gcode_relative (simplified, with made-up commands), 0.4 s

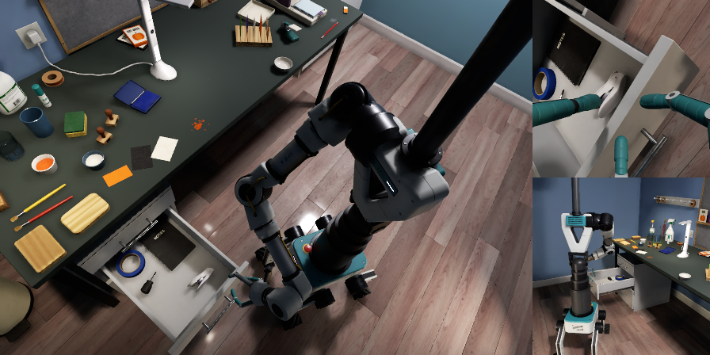R 444 -9 489, 35 -54 -77, -38 67 -64, 50, tips 0 -32 199, 26 15 200, -27 16 199. Base. Camera 555 230 1719, -27 -44 -85, -92 37 11

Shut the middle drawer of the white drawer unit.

G91 G1 X-24.8 Y1.9 Z-58.9 A-2.3 B-0.4 C-0.7 S35.2
M100 (thumb) 0.0 5.2 0.0
M100 (index) -6.3 -3.7 0.0
M100 (middle) 4.9 -3.1 0.0
